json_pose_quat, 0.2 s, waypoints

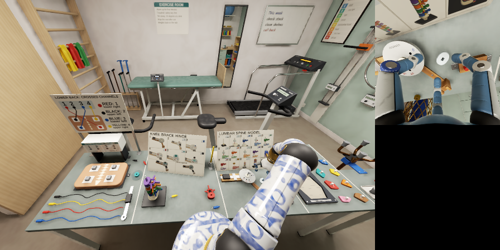R 418 -438 71, 1 0 -100, -78 -62 -1, 66, tips 0 -41 146, 35 20 147, -35 21 147. Base. Camera 26 138 852, 78 -11 -61, -15 -99 0
{"arm": {"position": [0.418, -0.438, 0.071], "rotation": [0.001, -0.900, 0.435, -0.005], "gripper": 0.066, "thumb": [0.000, -0.041, 0.146], "index": [0.035, 0.020, 0.147], "middle": [-0.035, 0.021, 0.147]}, "base": [0.000, 0.000, 0.000]}

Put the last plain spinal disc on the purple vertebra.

{"arm": {"position": [0.418, -0.440, 0.059], "rotation": [0.001, -0.880, 0.474, -0.005], "middle": [-0.036, 0.021, 0.147]}}
